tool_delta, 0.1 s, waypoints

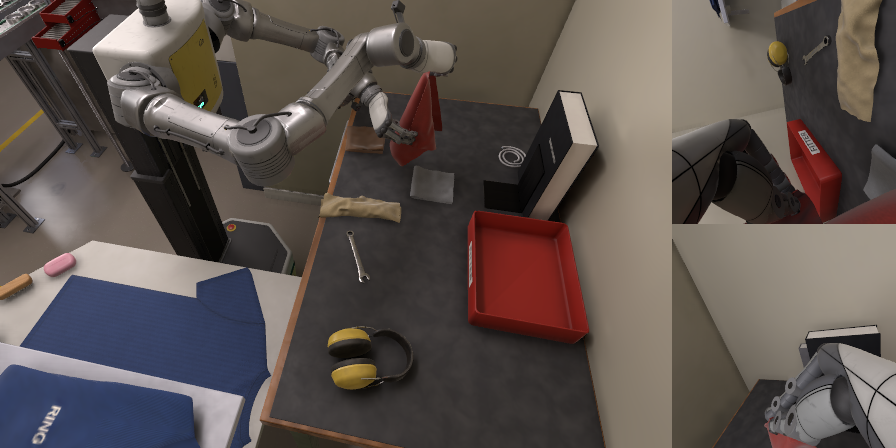R 240 507 923, 11 64 76, 99 0 -13, 0, tips 18 45 135, 27 51 135, 7 54 137, -11 49 130. L 200 713 872, 86 47 -20, 22 0 97, 0, tips 17 -41 135, 18 -55 136, 7 -52 136, -11 -51 131. Base. Camera 1820, -1 78 62, 100 1 0

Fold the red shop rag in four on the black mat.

R500502501499498502500t503526489i494488495m499490495r500500499 L502502488500501500500t503473490i503516493m499509495r500500500 B500500500
